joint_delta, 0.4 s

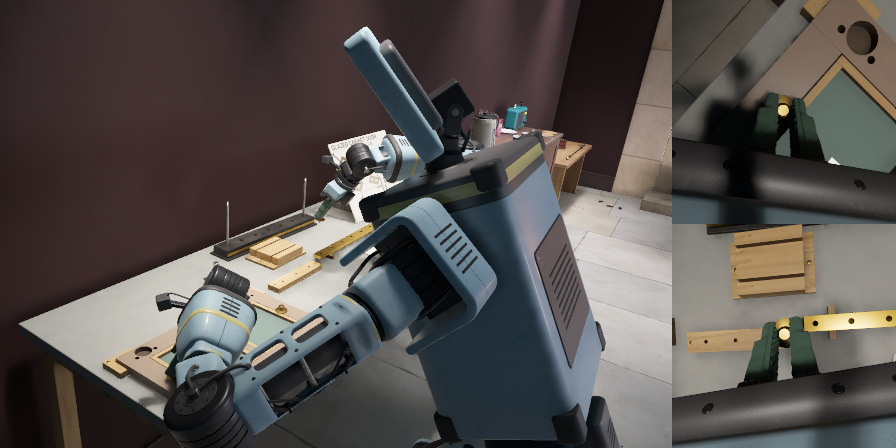R joints 122 65 -95 115 -113 67 51, 561 -312 167, 52 5 -85, 9 -100 0, 12. L joints 69 57 -54 124 -143 93 81, 490 323 44, 43 22 -88, 45 -89 0, 12. Torso joints 392. Base. Camera -180 935 707, 45 -81 -37, -86 -51 8

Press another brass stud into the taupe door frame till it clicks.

R500496500495501500499488 L489494493483487482498488
